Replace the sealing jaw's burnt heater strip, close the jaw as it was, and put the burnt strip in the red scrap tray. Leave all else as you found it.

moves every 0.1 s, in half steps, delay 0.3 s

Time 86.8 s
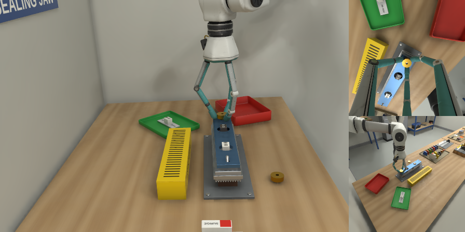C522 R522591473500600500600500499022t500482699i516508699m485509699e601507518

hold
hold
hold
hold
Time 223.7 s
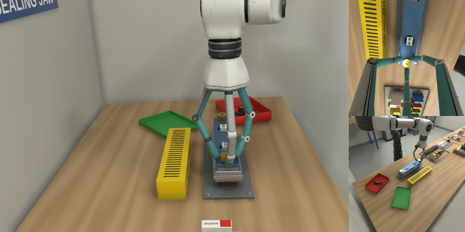C522 R517591417500600500592500462031t500479700i520511699m481511699e567505493

Rt500505498i494496498m506497498
Rt500509497i488493497m511494496
Rt500512496i486492496m514492495
R503498498501526502500i489494496e502494503
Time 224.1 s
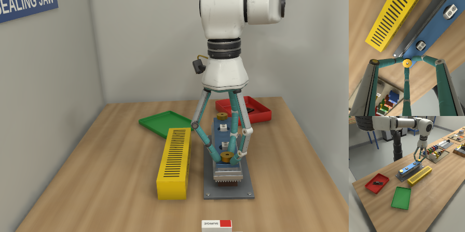C522 R517591417500600500600500506027t500482700i520512699m483509700e567505492

R503498498501574502500t500508497i495497498m509496497
R503496498500618500500t500509497i493496497m511495496
R502498499500644500500t500510497i491496497m511493496
R502498499500652500500t500511496i488496496m511491495e504514502
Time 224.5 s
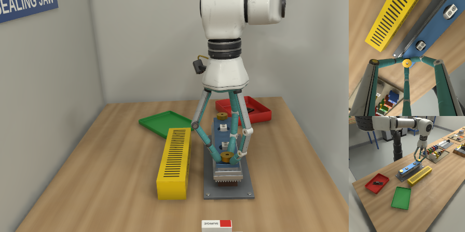C522 R517591417500600500600500504022t500483699i516509698m484508699e567505493

R503496498500654500500
R503496498500654500500t500511497e504510502
R503496498500654500500
R503496498500654500500e502506503
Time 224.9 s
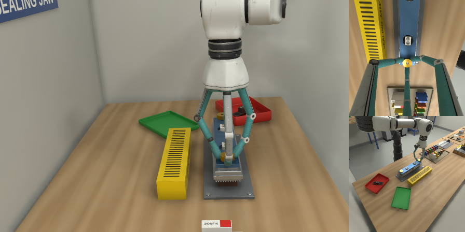C522 R517591417500600500577500436022t500484699i517509698m485510699e567506493

R502496496500654500500t500509498i491497498m510492497
R502496496500654500500t500507498i493498498m508493497
R502496496500654500500
R502498496500656500500e504514502
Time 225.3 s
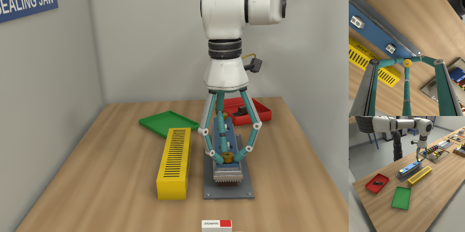C522 R517591417500600500499500400022t500484699i516509698m485509699e568508493

R500498497500656500500t500509497i492497497m509493496
R500496497500656500500t500510497i490496497m510492496
R499496496500654500500t500508498i492499498m507493497
R501496494501654502500t500509497i490499498m507491497e504512502
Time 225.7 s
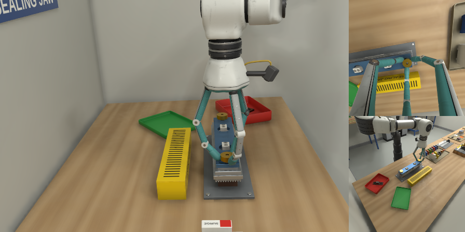C522 R517591417500600500430500429023t500483699i517509698m485509699e568510493

R499496496501654502500t500510497i489498497m508489496
R500498497501656502500t500512497i487498497m509487496
R500498497500656500500m508486496e505512504
R502498499500656500500t500512496i490498497m508485495
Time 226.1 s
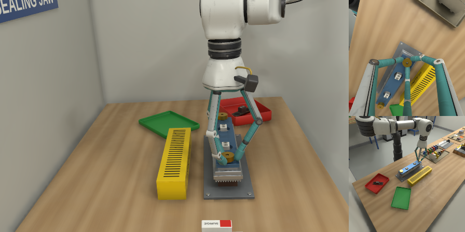C522 R517591417501600500402501521023t500483699i517508698m486511699e568513492

R499498498501654502500i488499497m510486495
R500498500501628502500i486502496m511489495
R500498500501582502500
Rt500508498i484507497m515492495
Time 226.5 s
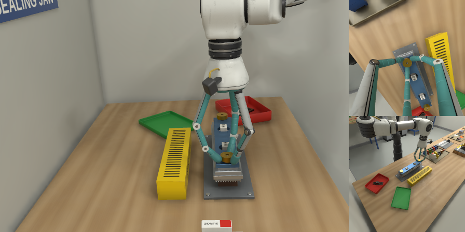C522 R517591417501600500454501589022t500484699i517506698m484508699e568514492

hold
Ri485504497m514492495
hold
R502498503t500506498i490500497m510494496
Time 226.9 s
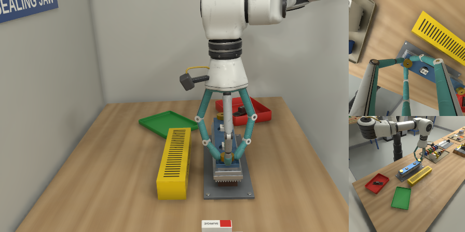C522 R517591416500600500509500600021t500485698i517506698m483507699e569517492

R502492503t500502499i496500499m504498499
R501484504t500499500i501500500m499500500
R499470506500492500500t500499500i501501500m499501500
R494458509500478500500t500499500i502502500m498501500
R481458522500458500500t500499500i502502500m498501500
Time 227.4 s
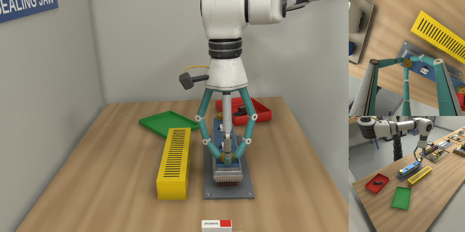C522 R517590416500600500511500599023t500484699i517507698m482507699e569517492

R465468534500440500500t500493500i505504500m496503500e500470507
R454482545500426500500t500487500i509507501m492507500
R447490550500420500500t500484500i513509501m488509500
R447496552500418500500t500483500i516510501m486510500
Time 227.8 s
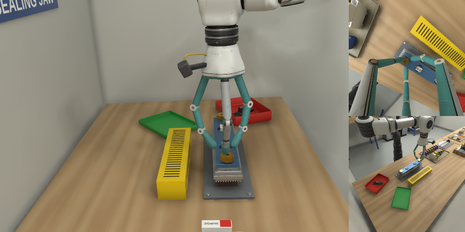C522 R515585419500600500496500600028t500481699i519509698m480509700e569514493

R447498552501418502500t500483500i516510500m485509500
R447502552501418502500t500483500i515509500m485509500
R447506552501418502500i509506500m490506500
R447510552501418502500i504502500e498496497
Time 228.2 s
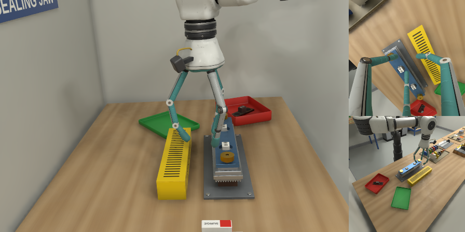C522 R506583428500600499453501588066t500461699i535520700m466519700e569511494

R446514551501418502500m499501500e491494492
R449520548501418502500
R455528544500420500500
R465534534500432500500
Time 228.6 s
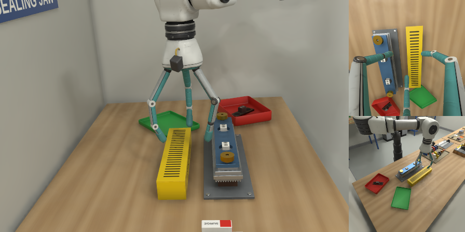C522 R497585437500600500418500557093t500447699i547527700m454526700e569510494

R480534523501450502500
R492526509501470502500
R498514501
hold
